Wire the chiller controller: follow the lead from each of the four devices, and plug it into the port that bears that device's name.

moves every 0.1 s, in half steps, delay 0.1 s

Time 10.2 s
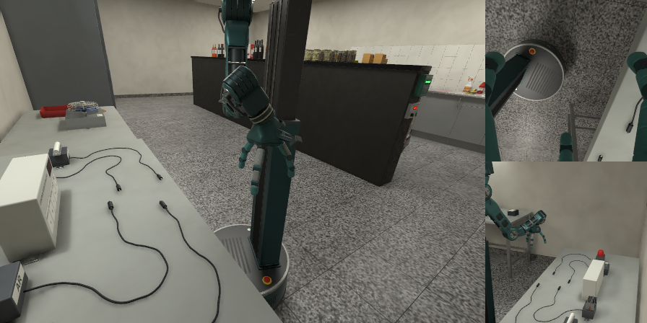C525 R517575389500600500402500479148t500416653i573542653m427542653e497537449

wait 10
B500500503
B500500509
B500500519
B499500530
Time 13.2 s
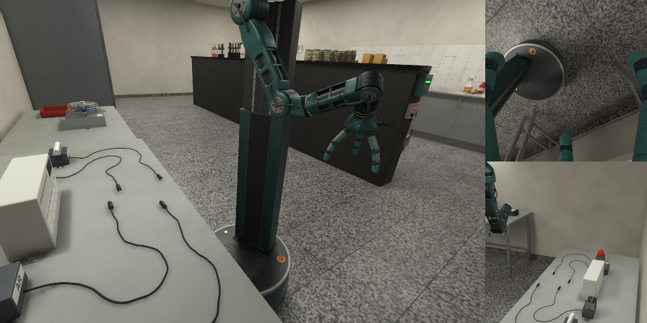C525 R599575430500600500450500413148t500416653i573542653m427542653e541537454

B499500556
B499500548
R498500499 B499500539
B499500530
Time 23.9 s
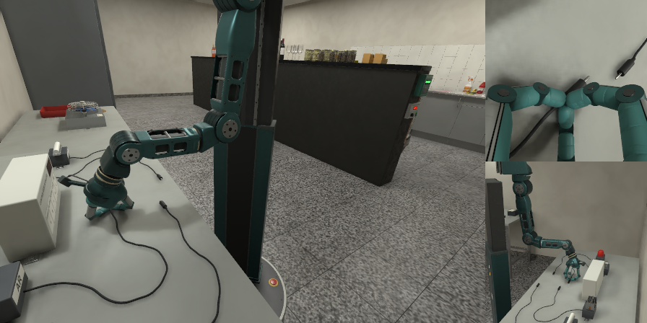C525 R408606390469583547549471582003t500490636i508504633m490506636e487549417

R503470500i498499499
R503474500
R500484500
hold
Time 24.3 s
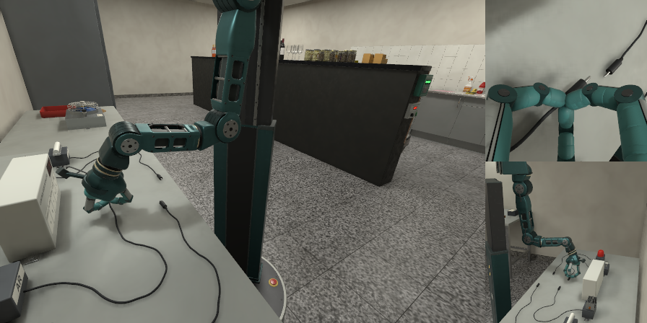C525 R408600390469583547549472582003t500491636i507504633m490506636e488549417

hold
R500500500
R500498500t500506496i497498498m508495494
R499490502503494500500t500510493i492495494m512493490
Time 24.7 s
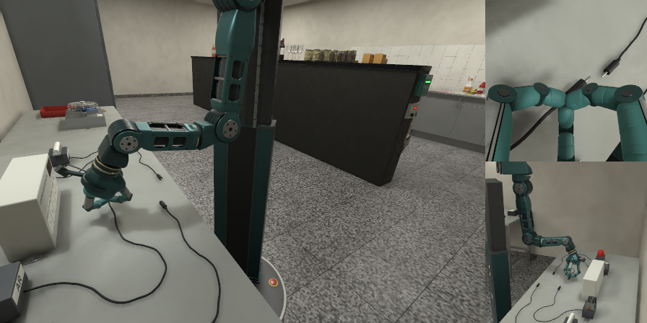C525 R408600391469583547549471582003t500491636i507504633m490506636e488549417

R495480506506484500500m513492490
R488478514513472500500t500511492i491495493m514492489
R484480518517462502500i491495493m514492488
R479484524520454501500t500512491i490494492m515491487
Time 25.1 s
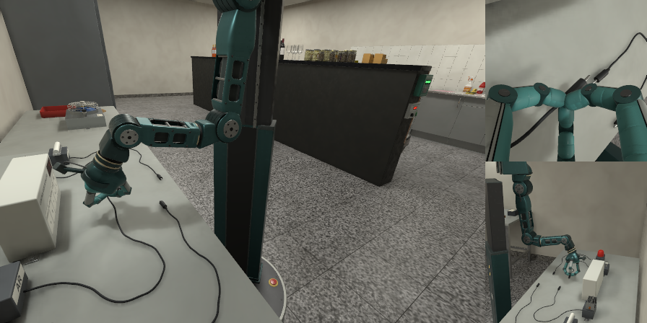C525 R405596393459578547533465588001t500491636i506503633m490506636e489549419

R474488528521452500500
R471492528524450500500
R471494528524448500500
R471496528523450501500
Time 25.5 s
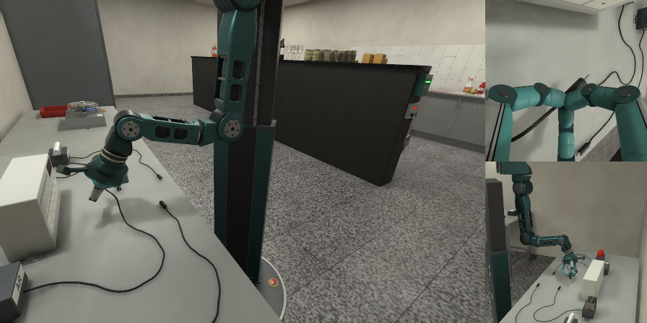C525 R399593399443571541500450587001t500491636i506503633m491505636e490549420

R470498529521450500500
R468500528521450500500
R465500528523450501500
R464502527523450501500
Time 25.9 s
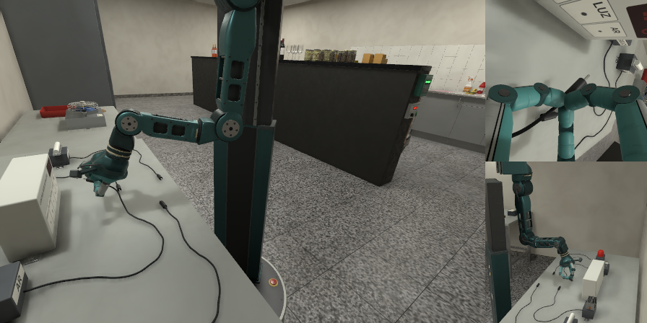C525 R393593404431566530474439575001t500491636i506503633m491505636e490549421

R464504524524448500500
R462504523524448500500
R461504522524448500500t500513490i489494491m516491486
R461506514523452501500t500513491m515491487
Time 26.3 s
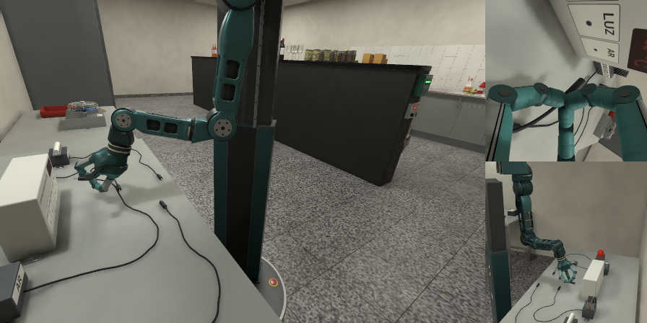C525 R385594408423562514451428549001t500491636i506503633m491505636e486549421

R464508508518460500500
R470508501513472500500
R477506496508482499500m516491486
R487502497506490500500
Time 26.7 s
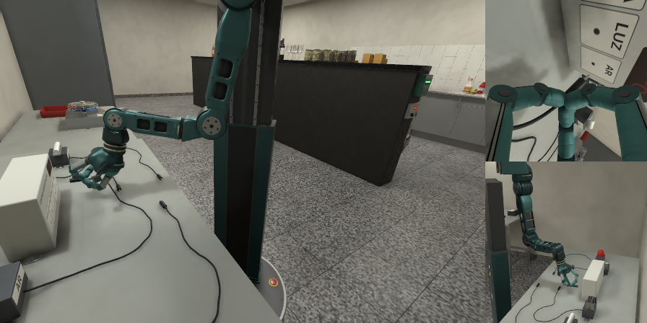C525 R378596409421561500441423526001t500491637i505503634m491505637e479548421

R496500499
hold
hold
hold
R497502497501502498500
